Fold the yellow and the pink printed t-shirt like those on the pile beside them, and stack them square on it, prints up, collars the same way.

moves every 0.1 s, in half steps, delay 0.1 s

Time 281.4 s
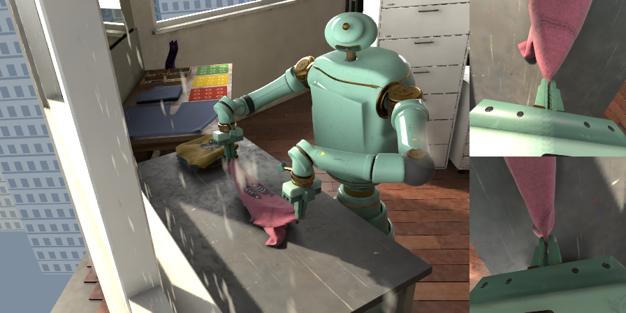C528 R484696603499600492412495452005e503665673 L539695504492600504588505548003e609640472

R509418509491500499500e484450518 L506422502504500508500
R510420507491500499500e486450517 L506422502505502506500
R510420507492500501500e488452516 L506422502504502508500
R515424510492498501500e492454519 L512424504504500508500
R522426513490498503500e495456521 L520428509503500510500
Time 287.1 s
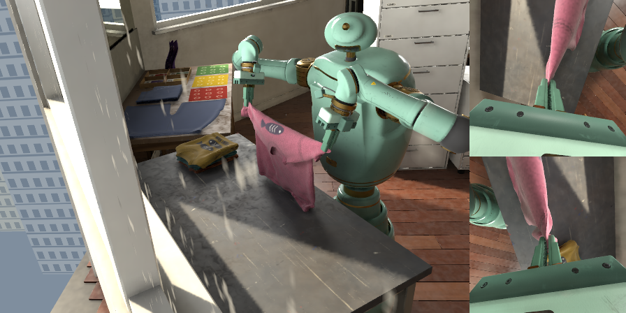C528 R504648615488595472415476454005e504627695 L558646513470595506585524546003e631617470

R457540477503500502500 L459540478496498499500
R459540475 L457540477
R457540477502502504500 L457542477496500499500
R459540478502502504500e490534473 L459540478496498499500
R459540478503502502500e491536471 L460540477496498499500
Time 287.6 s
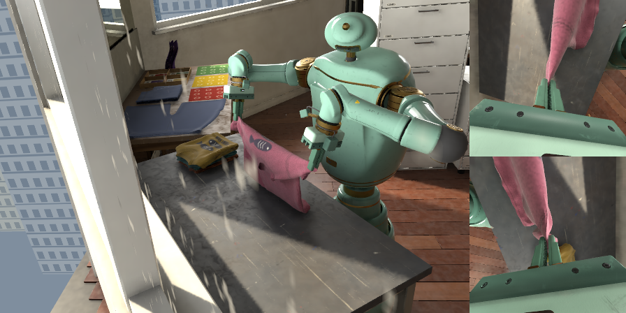C528 R492659609486596474415476454005e501634690 L547658507471596503585524546003e624623469

R457540477503502502500 L460540477496498499500
R459540475 L459540478
R460540477502500504500 L457542477496500499500
R457540477502500504500 L457542477496500499500
R457540477502502504500 L457540477496498499500
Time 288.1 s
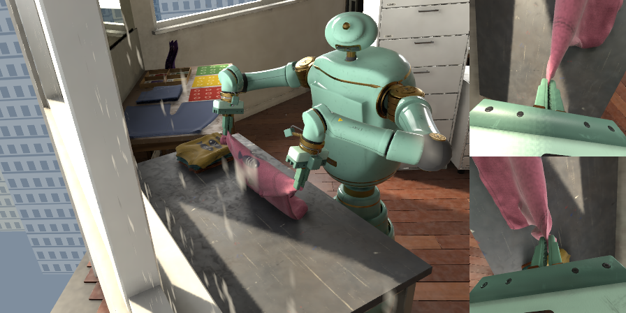C528 R481671603485596477415476453005e499643683 L536669501473596500586524546003e616629470

R457540477503502502500 L459540478
R459540478503502502500 L459540478497498500500
R460540477 L460542477496500499500
R460542477502500504500 L461542479496500499500
R459544478502500504500 L461544479496498499500
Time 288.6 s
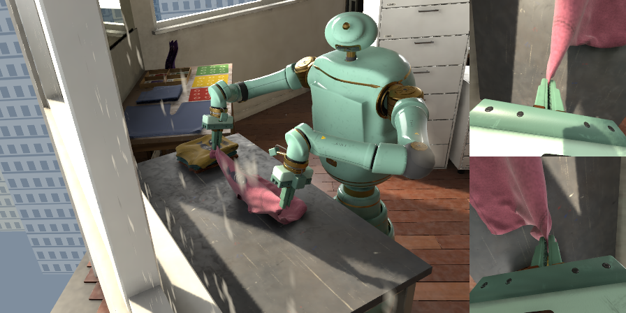C528 R470682597484597480415476454005e498651675 L525681495475597497586524546003e607635472

R461544479502502504500 L461544479
R461542479502502504500 L461542479496498502500
R462542478503502502500 L462542478494498501500
R462542478 L462542478496500499500
R462542478502502504500 L461544479496500499500
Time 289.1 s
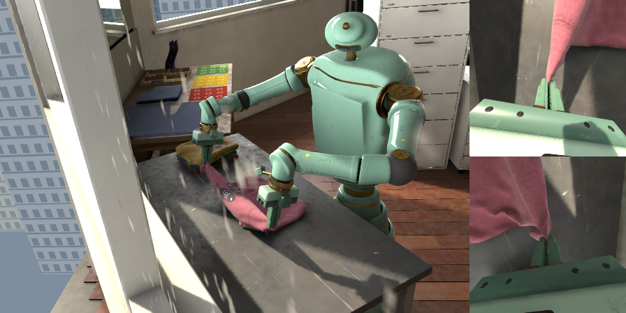C528 R459695591482597484415476454005e498657665 L514694489476597493585524546003e599642476

R459542478 L461544479496498499500
R459544478502500504500 L461544479
R462544478502502504500 L461542479497498500500
R462542478502502504500 L461542479494498501500
R461540479502502504500 L461542479494500501500
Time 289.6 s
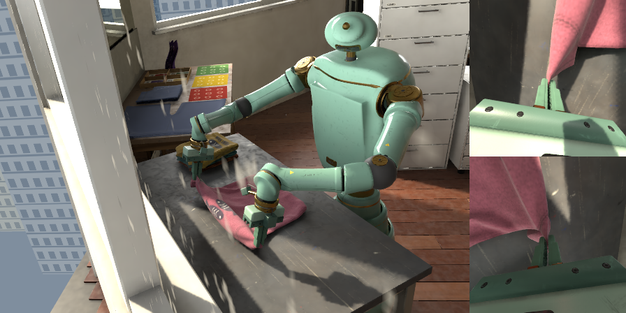C528 R449708585480597487415476454005e499662654 L504706484478597491585524547003e589648482

R462538481502500504500 L462540481496500499500
R476524485 L476524488
hold
hold
hold
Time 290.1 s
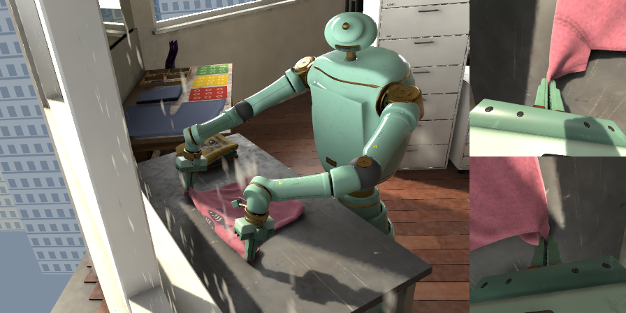C528 R442715582479597488415475453005e500662645 L498713480479597488585524546003e581651488

L500498500
hold
R500498500 L500498500
L498498499
R498498499
L500498500
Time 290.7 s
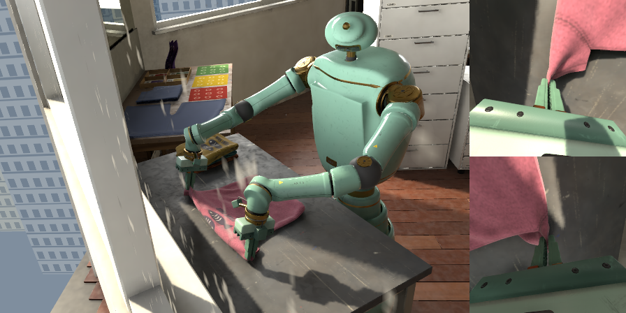C528 R442715582478597488415475454005e500662645 L497713480479597488585524546003e581651489

hold
hold
hold
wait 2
R500498500500502500513 L500498500500500500515
R498498499500502500531 L496498499500500500533
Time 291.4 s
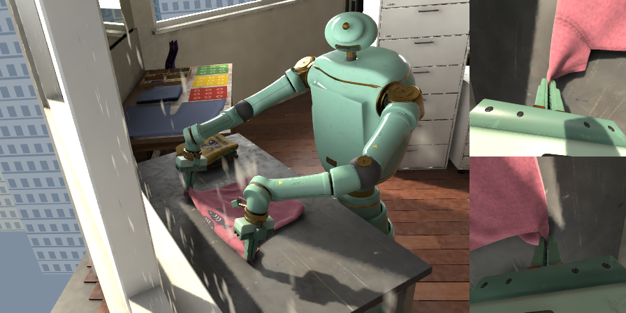C528 R442715582478597488415475454005e500662645 L497713480479597488585524546003e581651489

R497500498500500500500 L494498498
R497500498500500500519 L497498498499500502519
R497498498 L497498498
R498492499500500500511 L498494499500500500511
R507468505501498498500 L507468505502500497500
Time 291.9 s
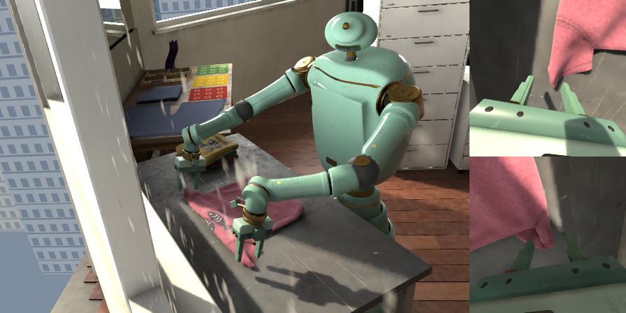C528 R441714581478597488415475454066e500661643 L496713480478597488585525546065e580651489

R516440512503498495511 L516440512503500495511
R524424515505500493500 L523424516502500494500e512458476
R528424515505500493505 L525424520502500494506
R542436517503500492500 L531436532503500492500
R556446518503500492506 L538446549506500492505
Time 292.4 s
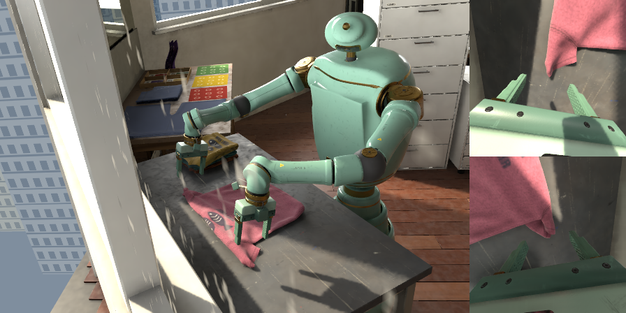C528 R446698584482598491414480453082e497657647 L501697483482598490586520546082e583643485

R567452520506500492500 L544450558506500492500
R569454520507500490505 L546452560504500491506
R568454519505500489500 L544454558504500491500
R567454520505500489506 L544452558505500489505
R565452522505500489500 L546452560505500489500
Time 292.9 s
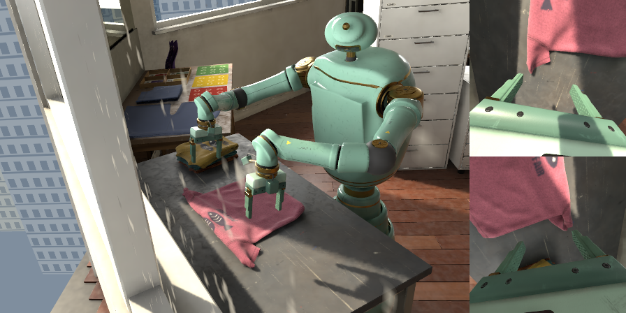C528 R463686588489599494413488453099e495652656 L512684499489599494587513547098e587636481

R567452520505500489505 L546452560504500491506
R568454519506500492500 L544454558504500491500
R567454520506500492506 L544454558507500490505
R568452521505500489500e496456517 L545452561507500490500
R564456521505500489500 L541454556504500491500
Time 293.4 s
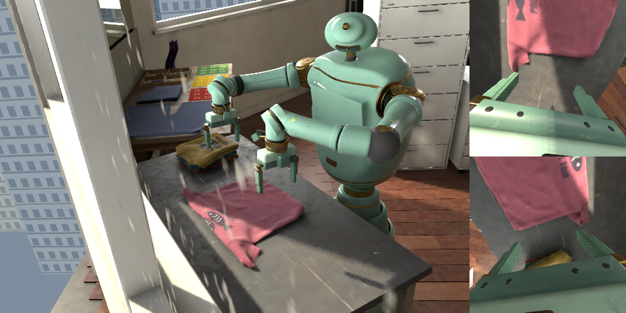C528 R481673593496600498412496453110e493639663 L524672514497600499588504548109e588626480

R540472513 L526472536
L511490513
R503498500
hold
hold
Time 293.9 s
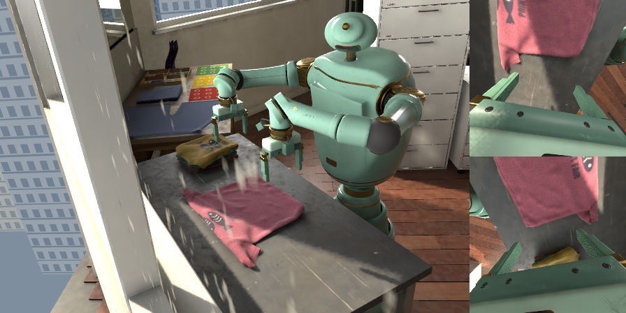C528 R487668595500600500412500453110e493634665 L528667520500600500588500547109e588620480

hold
R502500501 L500498503
L502500504
R503498502
hold
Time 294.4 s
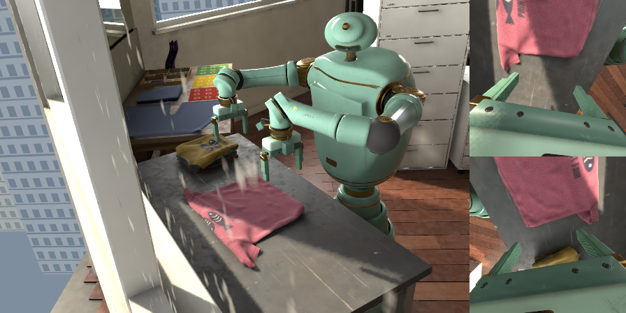C528 R487668596500600500412500453110e493634665 L528667521500600500588500547109e588620480

hold
R500500500
R507516507497500498491 L510514507503500502492
R522546521493500495500 L527544521508500503500
R534568532489500495491 L540566531511500505485
R536572535487500494500 L543572533513500506500
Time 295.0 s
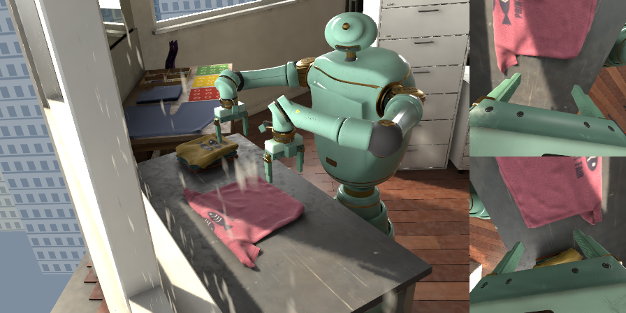C528 R490673598502600498412500453101e494638668 L531671523499600502588500547101e590623479

R534572534487500494492 L543574533513500506491
R534572534489500495500e538562557 L542574535513500506500
R534572534489500495491 L540572533513500506491
R534574534489500492500 L543570533511500505500
R534572534489500492491 L543570533511500505491
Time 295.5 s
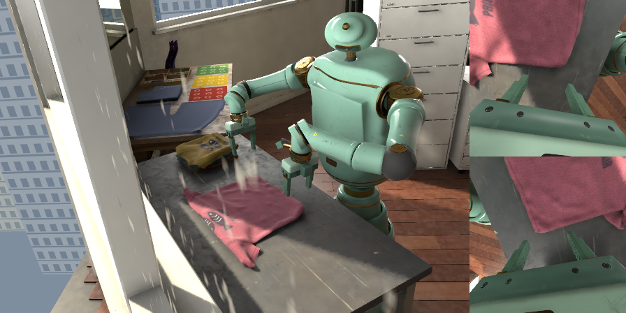C528 R499693607507599487412500453075e503654685 L541692532493599513588500548074e599639475

R534572534489500495500 L541572532513500506500
R525556527491500496500 L533556526511500505500
R512524514 L518524513
L503504502
hold
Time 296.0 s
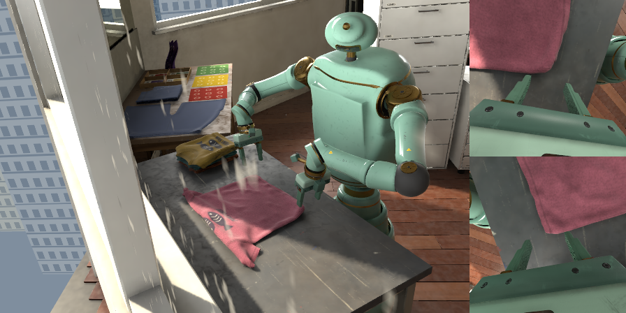C528 R506708614512597478412500453066e513660697 L550707538488597522588500547065e608650475

R501500498
hold
hold
R500500500 L500500500
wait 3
R504508491508500503492 L489508522491500496492
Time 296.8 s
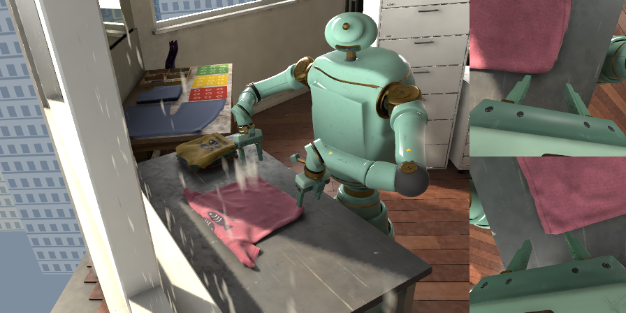C528 R506708614512597478412500453066e513660697 L550707538488597522588500548065e607651475

R508518481516500509483 L478516545483500493484
R508520479519500511500 L471518555480500491500
R508518479519500511492 L472518554481500489491
R509516480521500512500 L473518555481500489500
R508520481519500511500 L474520550481500492500
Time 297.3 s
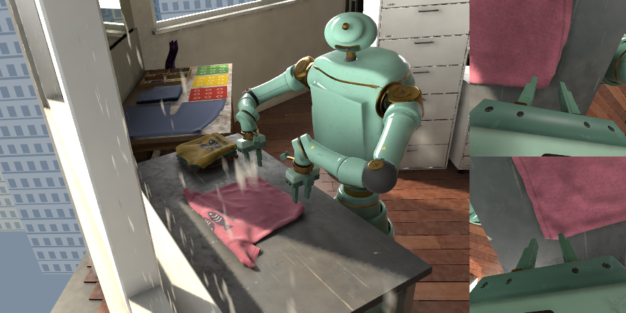C528 R508712610505599491412500453041e509665687 L544711549496600509588500548040e587651484

R504536488 L485534531488500496500
R503550495503500502500 L496548512496500499500
R503544500 L502544501500500500500
R502528501 L503528500
R502512501 L500514500
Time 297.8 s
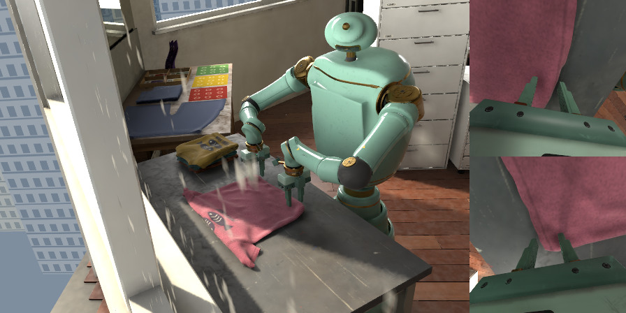C528 R509722607500600500412500453041e509670679 L541721556500600500588500548040e577656494

hold
R500504500
hold
R502504501501500498494 L500502500500500500491
hold
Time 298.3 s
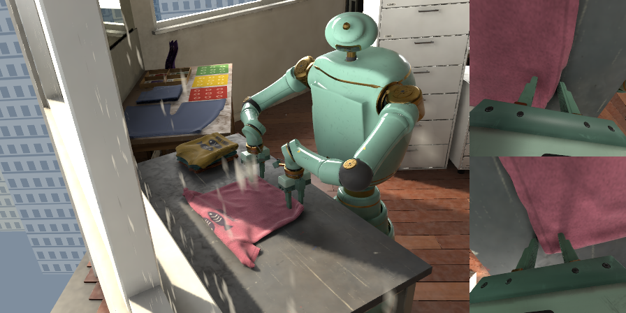C528 R509723607499600500412499453041e510671679 L541722556500600500588500548039e577657494

hold
L502502501501500498503
R502504501501500498490 L502502501501500498496
R502504501501500498490
R503504502500500497504
hold
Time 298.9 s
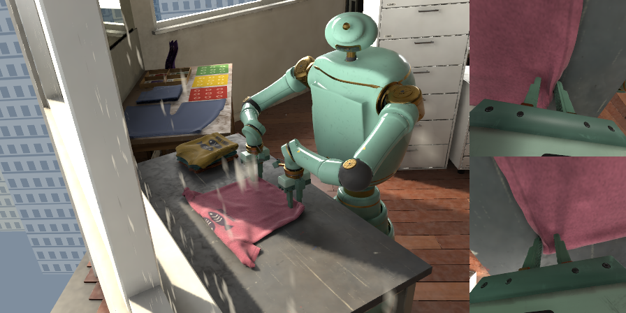C528 R509723607499600500412499452025e509671679 L541722556500600500588500548027e577657494

hold
hold
R502504501501500498490 L503502500500500500493
R502504501501500498490
R502504501501500498490
R502504501501500498504
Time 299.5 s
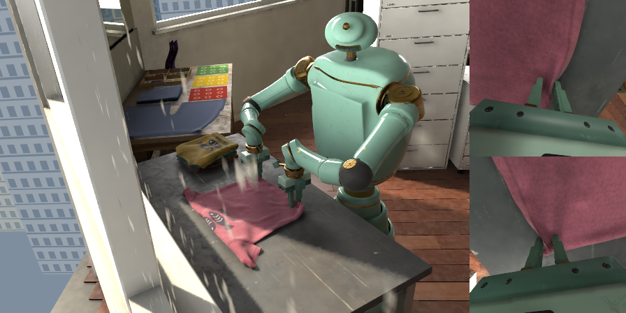C528 R509723607500600500412500452020e510671679 L541722556499600500588501548021e577657494

R503504502500500500497 L502502501501500498495
hold
R502504501
hold
R502504501501500498493 L502502501500500500493
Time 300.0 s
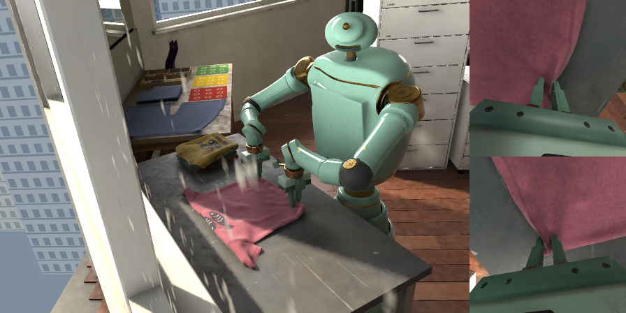C528 R509723607499600500412499452017e510671680 L541722556500600500588500548016e577657494

hold
hold
hold
R503504502501500498497 L500502500501500498497
R503504502501500498497
L501502498500500500503
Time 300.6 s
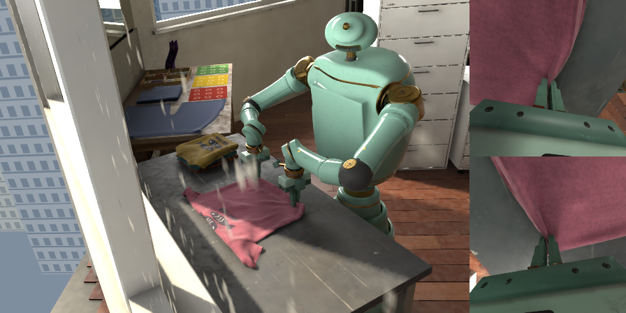C528 R509723607499600500412499452006e509671679 L541722556500600500588500548004e577657494

hold
L500502500500500500495
hold
hold
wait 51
R497472500500494497500 L498472496500494500500
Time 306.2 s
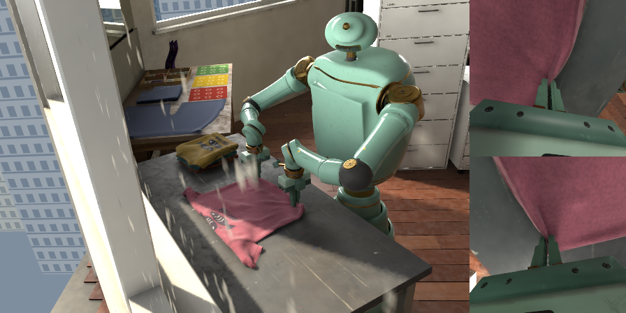C528 R509723607499600500412499452006e509671679 L541722556500600500588500548004e577657494

R491442499498488499500e482474497 L491440491500488500500e494464488
R478424489496490502495e477466494 L480422483502492504500
R471422482493496503500e475464490 L469422475503498507500
R466420476490500503500 L463422473503502510500
R464422475489502502500 L460422474503502510500
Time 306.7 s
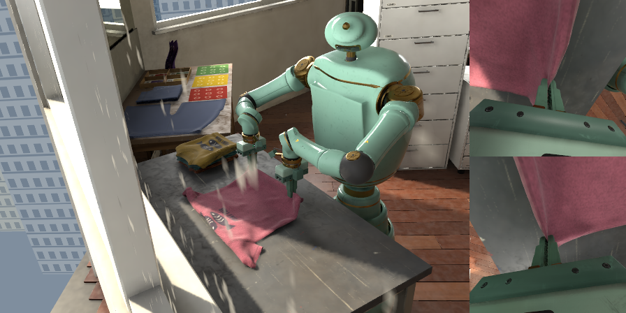C528 R505709605499600497415497447004e505664678 L537707553496600501585502553004e577648491

R463420476489502502500 L460422474502502511500
R465420477489500502500 L460422474502502511500
R464422475489500505500 L461422472502502511500
R464422475489502505500e483468483 L461422472503502510500
R466422476488502504500 L461424475505502511500
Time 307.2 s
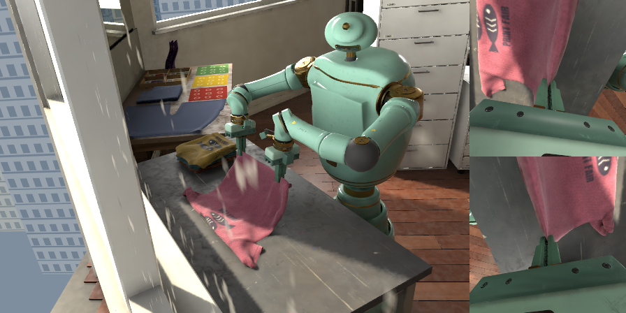C528 R494688598496599487415490449004e499653675 L526686545487599504586510551004e578635487

R466420476488500504500 L463422473504502512500
R476422478489500502500 L473422476504502512500
R487424481487500501500 L482424480505504511500
R491422481487498501500 L487424481505504511500
R491424481487498501500e492470484 L488424479506504512500e514478490
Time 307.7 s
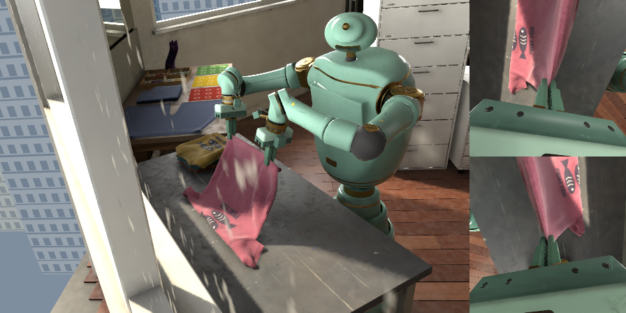C528 R487667592494597476415483451004e495643671 L517665539477597508586516549004e581625484

R491422481487498501500e492472484 L488424479506504512500e513480495
R491422481487498501500 L487424481506504512500
R493422483487500501500 L488422482506502512500
R493424483487500501500 L489424480505502511500
R490424483486498502500 L488424479504504512500
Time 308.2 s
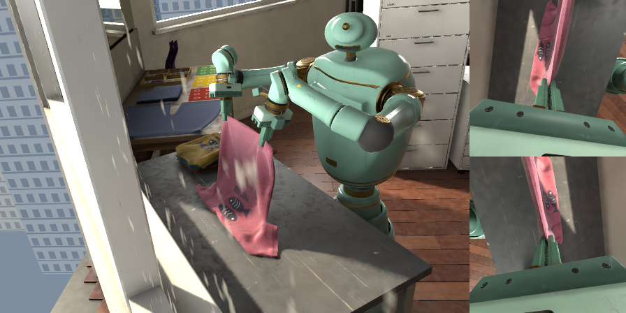C528 R484646586495594465415477452004e493633666 L514644533467593515585522547004e585618482

R490422483484498501500 L487422481505504513500
R491422481486500500500 L488422482506504512500
R496424482487500498500e499468477 L488424482506504512500
R513434489489506492500e500470486 L487434481504512512500
R532444496490516483500 L487444481502522511500
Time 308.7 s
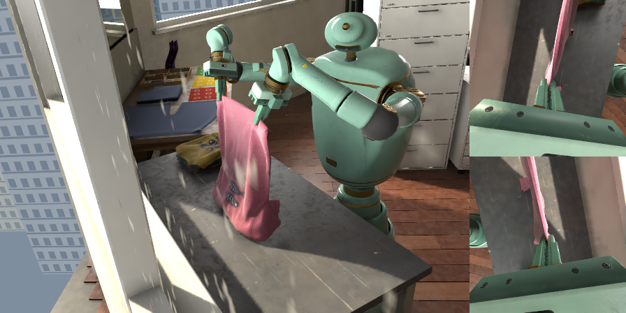C528 R482625581496589454415472454004e492623661 L511623528458588521584529545004e587611483

R541448497491520479500 L487448481501526513500
R541448497492518477500 L487448481501526513500
R541448497490518476500 L488448479501524513500
R541448497490518476500 L488448479501524513500
R541448497492518477500 L488448482502526511500
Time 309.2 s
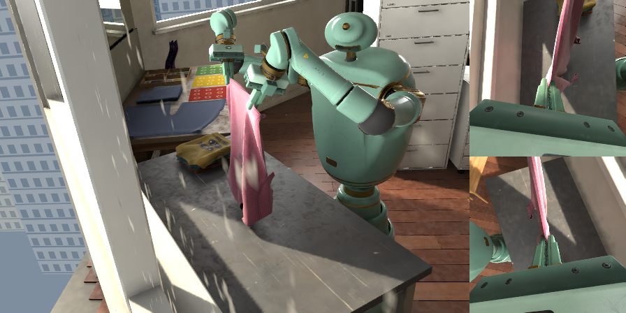C528 R491611580504584446405486471004e493614662 L507609522455583532589538526004e585608485

R541450495492518477500 L488450482499526512500
R540468489495520477500 L486468492495524514500
R538490485500522476500 L482488504494524515500
R537500482503522475500 L480500508491524516500
R538500481501522474500e500496490 L480500508491524516500
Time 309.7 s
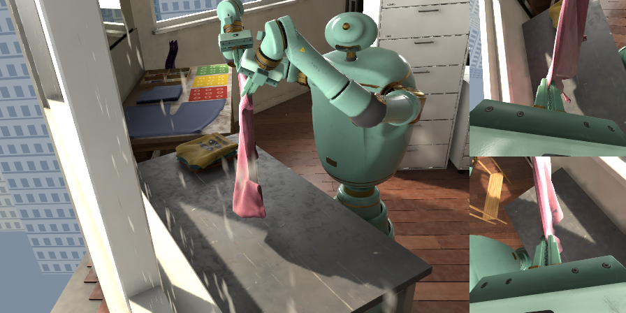C528 R502601578511580441401506490004e495607662 L503599519455579541588548504004e580606489

R538498481500522476500 L481498509491524516500
R538500481502522477500 L483498510491524516500
R537500482503522475500 L483500510491524516500
R536500481503522475500 L483498510491524516500
R536498481503522475500 L481500509493524517500
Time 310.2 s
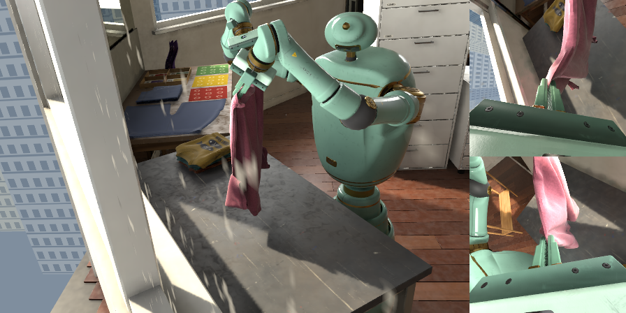C528 R512601572516578440405528511004e495605660 L497599521453576545578560480004e575608493

R538498481502522477500 L480498511493524517500
R538498481502522477500 L483498510491524516500
R538498481503524475500 L483498510491524516500
R538498481501524474500 L483498510491524516500
R536500481500522476500 L483500510491522516500
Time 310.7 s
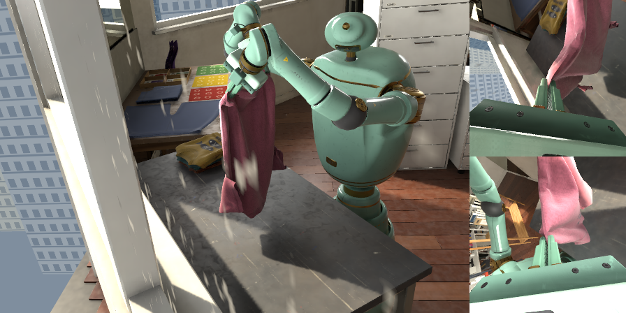C528 R521601566520576438418548532004e496601658 L492599524453573550561568459004e570610497

R536500481502522477500 L483500510491522516500
R538498481503522475500 L481498509492524514500
R537498479503522475500 L483498510491524516500
R536500481503522475500 L483498510491524516500
R536498481502522477500 L484498508491524516500
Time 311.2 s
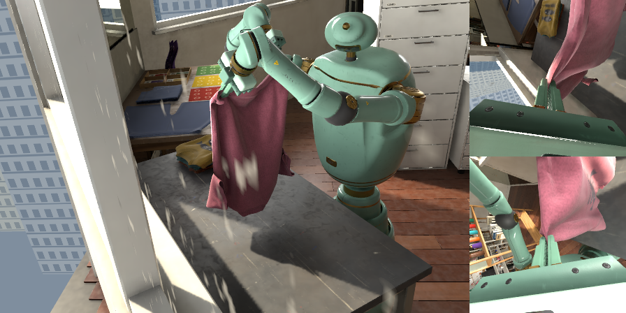C528 R531601561524572435440564548004e498598656 L487600526455570555540571442004e566609503

R534498483501520478500 L484496508492522514500
R523498489500512486500 L491498506495514511500
hold
hold
hold
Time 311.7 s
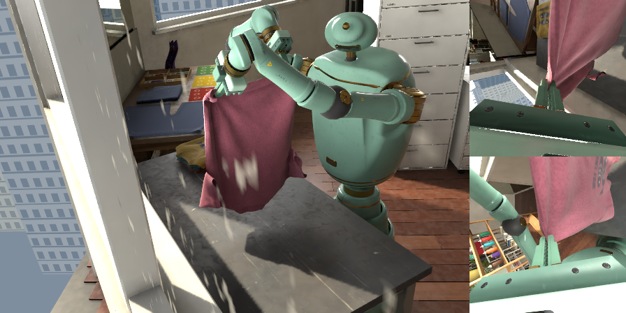C528 R537601557525569432457571556004e499596654 L484599528457569558523571433004e564606508

R502500501500502500500
hold
R502498501
hold
hold
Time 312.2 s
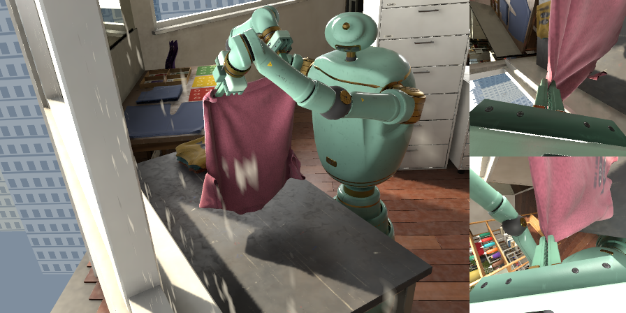C528 R537601557525569432457571556004e499595654 L484599528457569558524571434004e564606508

hold
hold
hold
hold
hold
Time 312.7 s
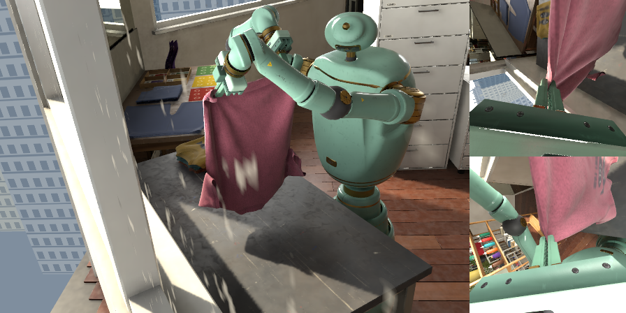C528 R537601557525569432457571556004e499595654 L484599528457569558524571434004e564606508

hold
hold
hold
hold
hold
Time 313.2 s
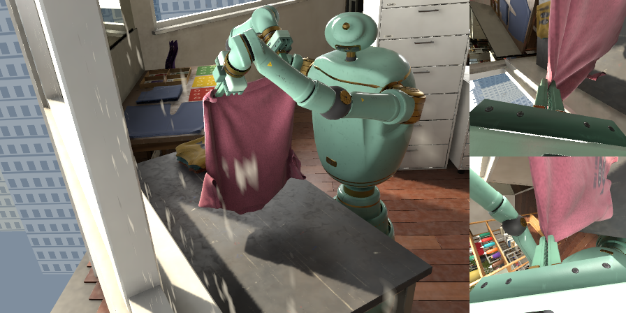C528 R537601557525569432457571556004e499595654 L484599528457569558524571434004e564606508

hold
hold
hold
hold
hold
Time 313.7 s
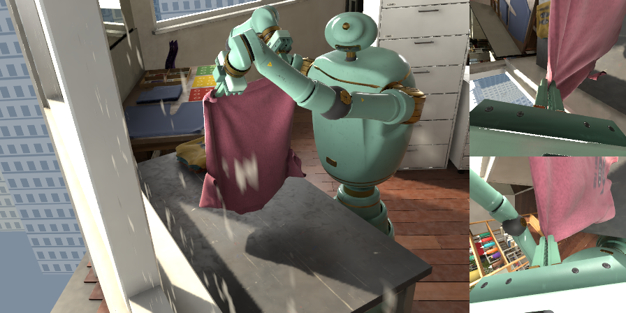C528 R537601557525569432457571556004e499595654 L484599528457569558524571434004e564606508

hold
hold
hold
hold
hold
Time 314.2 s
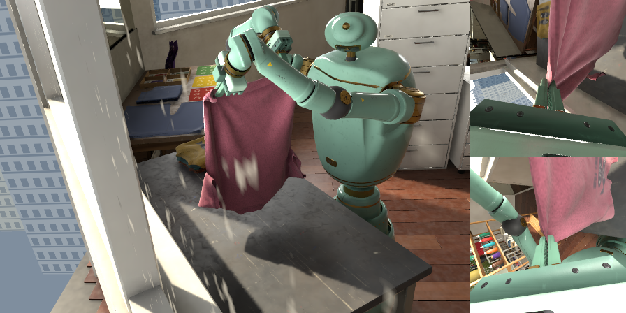C528 R537601557525569432457571556004e499595654 L484599528457569558524571434004e564606508

hold
hold
hold
hold
hold
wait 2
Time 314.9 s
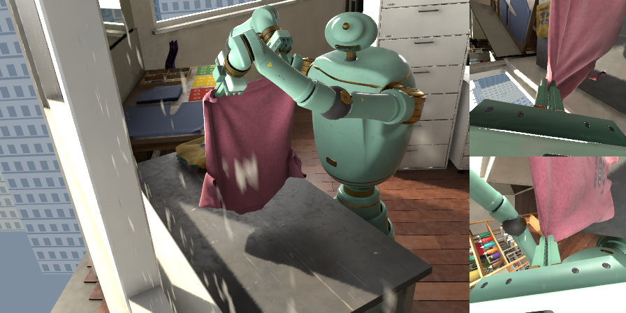C528 R537601557525569432457571556004e499595654 L484599528457569558524571434004e564606508

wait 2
R492508519 L492506519
R481516538 L481514538
R475518549 L475520549
R476518547 L476518547
R480518542 L479516544
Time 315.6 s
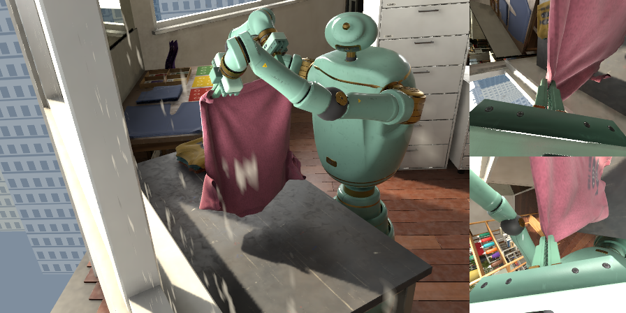C528 R534604563525569432458571556004e497599661 L480602534457569558524571433004e561608511

R482518539 L481516538
R489518526 L487518525
R496516509 L496516509
R501516498 L503516500
R502516497 L505516496
